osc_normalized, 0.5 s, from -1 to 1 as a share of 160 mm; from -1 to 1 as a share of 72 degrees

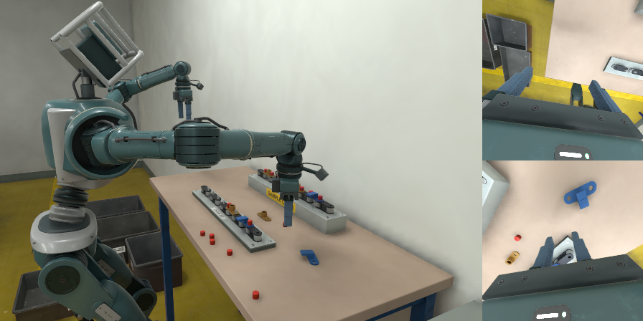R 484 -395 935, 0 0 -100, -53 -85 0, 36. L 421 365 1129, 0 0 -100, 0 -100 0, 110. Base. Camera 2 -1126 1316, 41 88 -25, 91 -42 0

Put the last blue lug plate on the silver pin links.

[0.060, -0.397, -0.176, 0.001, -0.003, 0.124, 0.35, 0.000, 0.000, 0.000, 0.000, 0.000, 0.000, -1.00, 0.000, 0.000, 0.000]
